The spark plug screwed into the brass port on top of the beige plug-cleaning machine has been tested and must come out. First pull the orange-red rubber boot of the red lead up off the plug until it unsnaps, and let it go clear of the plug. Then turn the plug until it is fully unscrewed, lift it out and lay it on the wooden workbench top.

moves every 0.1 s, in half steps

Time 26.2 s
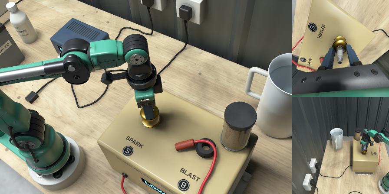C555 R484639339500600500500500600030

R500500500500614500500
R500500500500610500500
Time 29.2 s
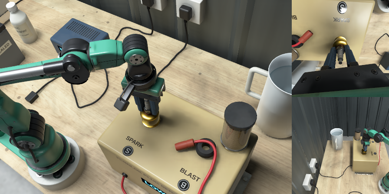C555 R484639339500600500404500528021

R500496502500388500500
R500496502500388500500
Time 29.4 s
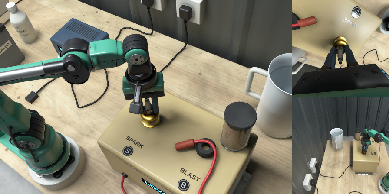C555 R484639339500600500401500487021

R500496502500386500500
R500496502500388500500
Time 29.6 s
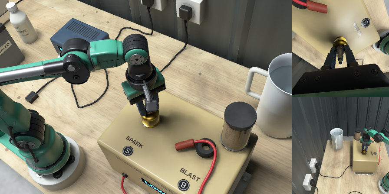C555 R484639339500600500415500448021

R499496502500388500500
R499494502500388500500
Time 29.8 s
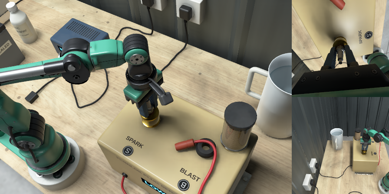C555 R484639339500600500444500417021

R499494502500396500500
R499494502500436500500
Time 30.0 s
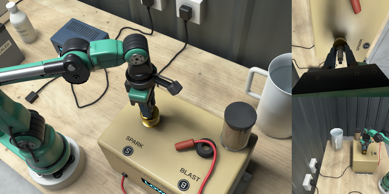C555 R484639339500600500480500402021

R498494500500478500500
hold
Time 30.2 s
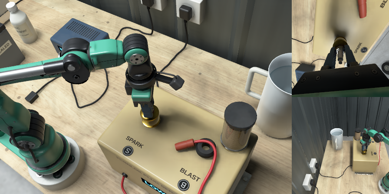C555 R484639339500600500490500401021

R498496500500500500500
hold
R498496500500500500510
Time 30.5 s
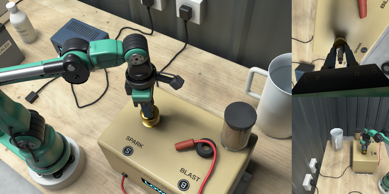C555 R484639339501600500490500400021

R498498500500500500509
R498500500500506500500
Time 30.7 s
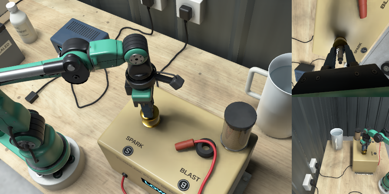C555 R484639339501600500490500400021

R498500500500524500500
R500500500500548500500
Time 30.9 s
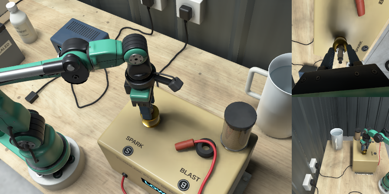C555 R484639339501600500479500402030

R500500500502578500500
R500500500502600500500
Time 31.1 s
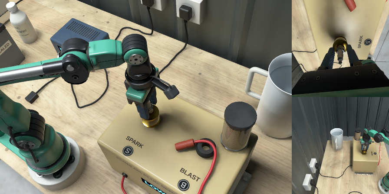C555 R484639339501600501448501415030

R500500500500608502500
R500500500500610502500
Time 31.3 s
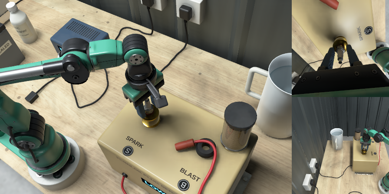C555 R484639339500600500419500442030

R500500500500610500500
R500500500500612500500
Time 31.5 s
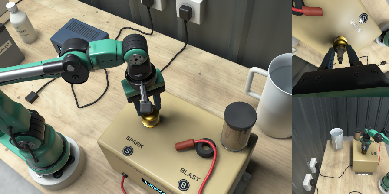C555 R484639339501600500402501480030

R500500500500610500500
R500500500500612500500
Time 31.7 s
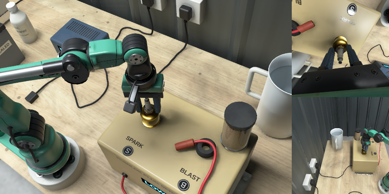C555 R484639339501600500402501521030

R500500500500610502500
R500500500502612501500
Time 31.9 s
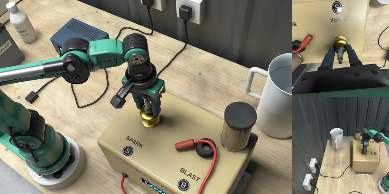C555 R484639339500600500419500559030

R500500500502612500500
R500500500500612500500
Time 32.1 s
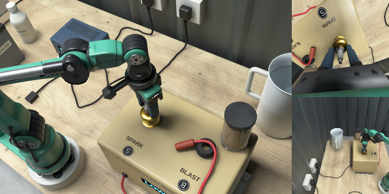C555 R484639339501600501450500587030

R500500500500610500500
R500500500500606500470
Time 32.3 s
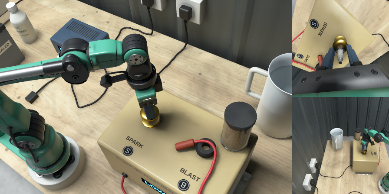C555 R484639339501600500490500599030

R500500500500568500500
hold
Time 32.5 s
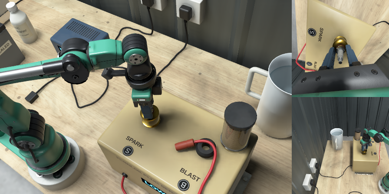C555 R484639339501600500509500600021

R500500500500482500500
R500500500500450500500
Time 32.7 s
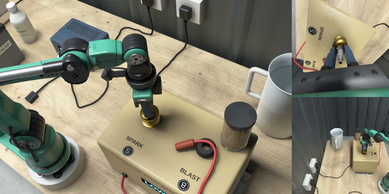C555 R484639339501600500498500600021

R500500500500420500500
R500500500500400500500
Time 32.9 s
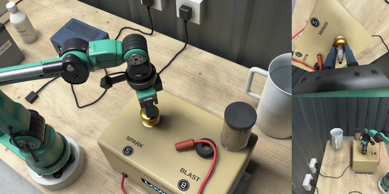C555 R484639339501600500465500594021

R500498500500390500500
R500498500500390500500
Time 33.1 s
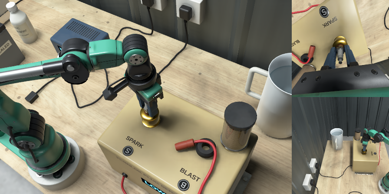C555 R484639339500600501430500572021

R500498500500390500500
R500498500500390498500
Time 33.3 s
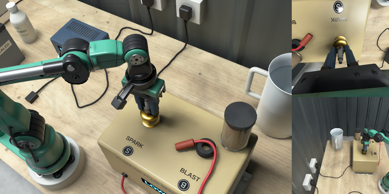C555 R484639339500600501408500538021

R500498500500390498500
R500498500498386499500
